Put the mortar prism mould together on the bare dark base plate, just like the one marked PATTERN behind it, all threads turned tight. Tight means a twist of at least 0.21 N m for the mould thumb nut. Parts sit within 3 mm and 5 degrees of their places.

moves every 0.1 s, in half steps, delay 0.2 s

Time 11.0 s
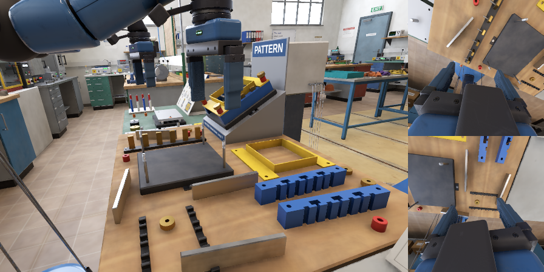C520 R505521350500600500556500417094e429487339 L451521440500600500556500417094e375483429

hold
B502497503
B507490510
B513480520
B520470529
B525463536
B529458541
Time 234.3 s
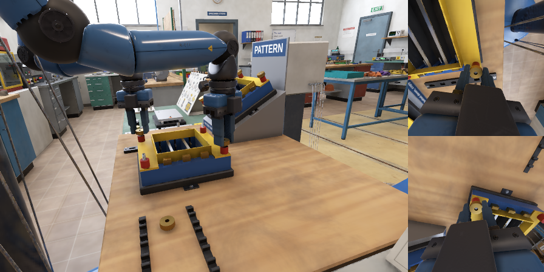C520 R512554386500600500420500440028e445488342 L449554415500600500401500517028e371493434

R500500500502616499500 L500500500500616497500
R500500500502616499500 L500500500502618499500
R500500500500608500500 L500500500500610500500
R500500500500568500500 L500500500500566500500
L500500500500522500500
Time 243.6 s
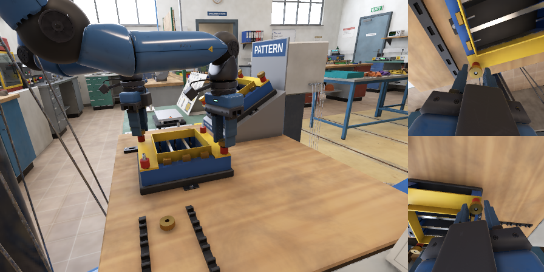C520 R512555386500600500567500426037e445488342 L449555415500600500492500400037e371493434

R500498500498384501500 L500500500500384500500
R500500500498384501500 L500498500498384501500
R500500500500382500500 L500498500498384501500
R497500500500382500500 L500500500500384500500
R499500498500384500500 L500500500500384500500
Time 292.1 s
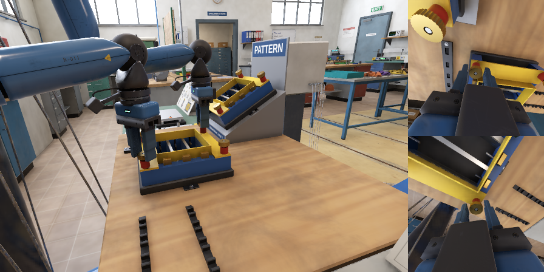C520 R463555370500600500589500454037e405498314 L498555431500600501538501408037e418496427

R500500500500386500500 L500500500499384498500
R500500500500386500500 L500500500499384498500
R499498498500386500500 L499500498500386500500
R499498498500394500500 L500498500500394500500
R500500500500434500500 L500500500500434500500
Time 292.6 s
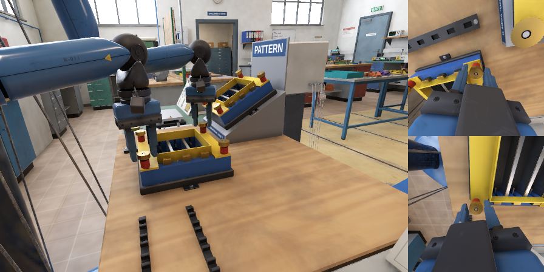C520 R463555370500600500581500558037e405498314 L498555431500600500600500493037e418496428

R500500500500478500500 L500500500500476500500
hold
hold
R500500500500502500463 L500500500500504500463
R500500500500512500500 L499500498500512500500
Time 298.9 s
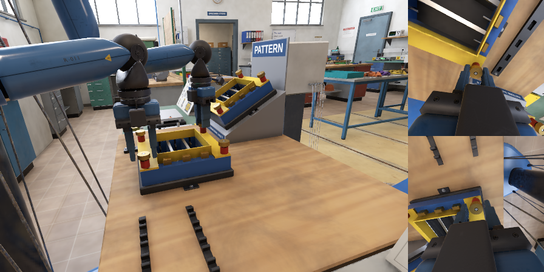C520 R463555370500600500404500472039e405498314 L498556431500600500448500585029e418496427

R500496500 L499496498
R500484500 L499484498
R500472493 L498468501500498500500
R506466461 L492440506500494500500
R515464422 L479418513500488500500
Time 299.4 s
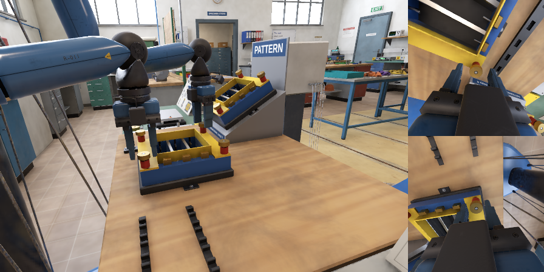C520 R463554370500600500404500472039e406498314 L498554431500600500448500585060e418496427

R518470397 L449426532500478500500
R521476383 L421448551500472500500
R521478377 L402476562500470500500
R521480377499500498500 L398494568501468502500
R523482379 L403504564500472503500
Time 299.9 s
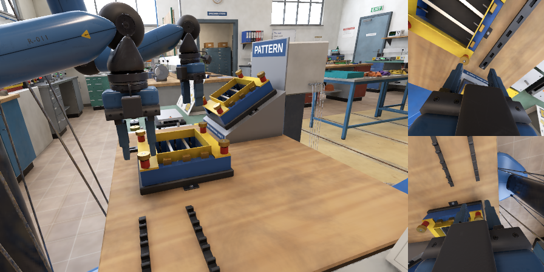C520 R467545349500600501404500472039e397497312 L488537437501600500435500576060e410498428

R525482379 L417510556501478502500
R525484385 L441512538501486502500
R521486397 L465512523501492502500
R516490424 L486508511
R510494453 L495502504
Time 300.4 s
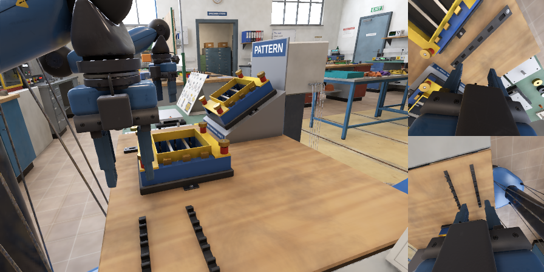C520 R474540316500600502404501472039e395497321 L464537452500600500420501560060e392498423

R505496479
R501498494
hold
hold
hold
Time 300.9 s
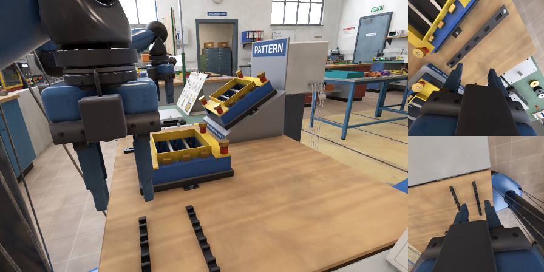C520 R476538304500600501404500472039e400497322 L462538454500600500419500559060e391497422

hold
hold
R500502500 L500502500
hold
hold
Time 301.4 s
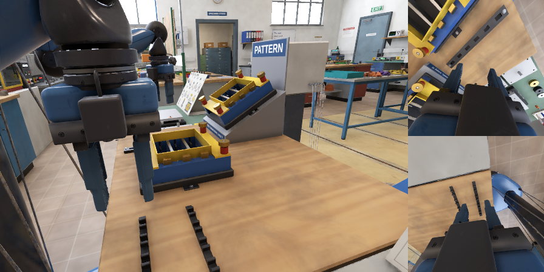C520 R476538304500600500404500472039e400497322 L462538454500600500419500559060e391497422

hold
hold
hold
hold
hold
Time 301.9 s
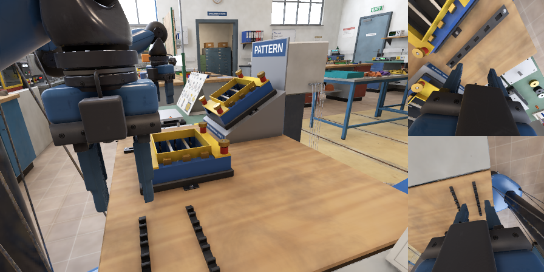C520 R476539304500600500404500472039e400497322 L462538454500600500419500559060e390497422

hold
hold
hold
hold
hold
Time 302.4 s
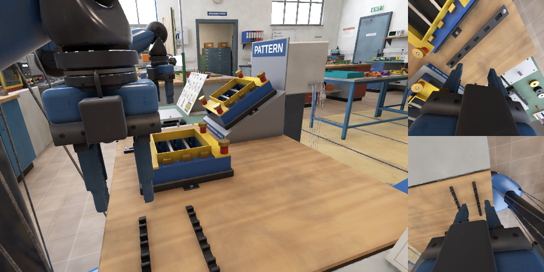C520 R476539304500600500404500472039e400497322 L462538454500600500419500559060e390497422

done
